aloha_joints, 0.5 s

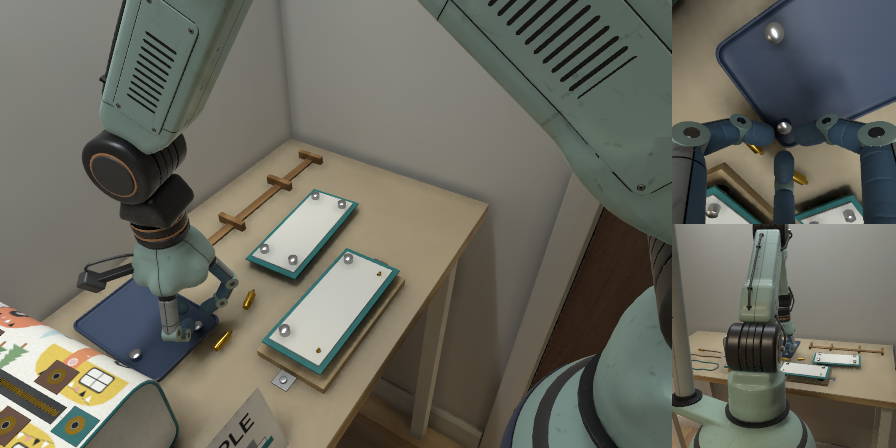R joints -22 37 103 -6 34 76, 444 186 30, 0 -1 -100, 65 -76 0, 20, tips 0 -18 133, 16 9 133, -16 9 133. Torso joints 279. Base. Camera 12 346 540, 54 -54 -65, -72 -69 -3
[-0.381, 0.637, 1.800, -0.097, 0.590, 1.325, 0.14, 0.000, -0.018, 0.133, 0.016, 0.009, 0.133, -0.016, 0.009, 0.133, 0.279, 0.000, 0.000, 0.000]

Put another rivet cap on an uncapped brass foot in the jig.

[-0.383, 0.700, 1.781, -0.105, 0.547, 1.335, 0.14, 0.000, -0.017, 0.132, 0.015, 0.008, 0.133, -0.015, 0.008, 0.133, 0.279, 0.000, 0.000, 0.000]
